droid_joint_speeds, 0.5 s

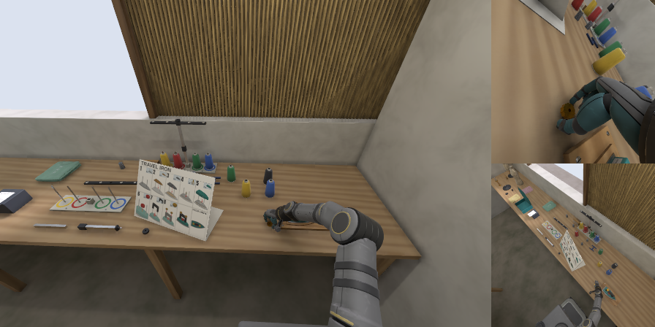R joints 24 66 31 82 9 13 -64, 592 67 793, 0 1 -100, 77 64 0, 23, tips 13 15 104, 13 64 105, 6 37 63. Torso joints 584. Base. Camera 27 162 1575, 80 3 -59, 4 -100 0

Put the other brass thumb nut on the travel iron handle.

[0.00, 0.00, 0.00, 0.00, 0.00, 0.00, 0.00, 0.85, 0.000, 0.012, 0.000, 0.000, -0.018, 0.000, 0.000, 0.000, 0.000, 0.000, 0.000, 0.000, 0.000]
